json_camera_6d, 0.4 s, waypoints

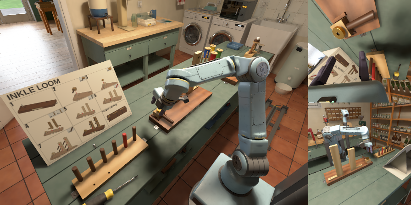R 30 45 696, -28 62 73, 49 75 -45, 62. Camera 601, 5 -76 -65
{"arm": {"position": [0.030, 0.045, 0.696], "rotation": [0.826, -0.232, 0.514, 0.489, 0.747, -0.449], "gripper": 0.062}}

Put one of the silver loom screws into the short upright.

{"arm": {"position": [-0.049, 0.064, 0.686], "rotation": [0.568, -0.472, 0.674, 0.800, 0.509, -0.317], "gripper": 0.061}}
